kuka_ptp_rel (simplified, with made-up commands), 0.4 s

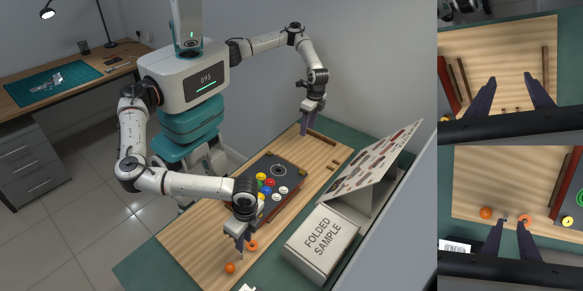R joints 80 38 -82 74 -98 90 -149, 558 -260 899, 0 1 -100, -6 100 1, 29. L joints 110 66 -119 109 -86 78 -139, 423 341 920, 0 0 -100, 0 100 0, 60. Torso joints 377. Base. Camera 813 -588 1681, -54 51 -67, 72 70 -4

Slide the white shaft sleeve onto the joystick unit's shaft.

R: PTP_REL {A1 -0.99, A2 0.15, A3 -0.35, A4 -1.35, A5 -0.54, A6 -1.48, A7 -2.02}
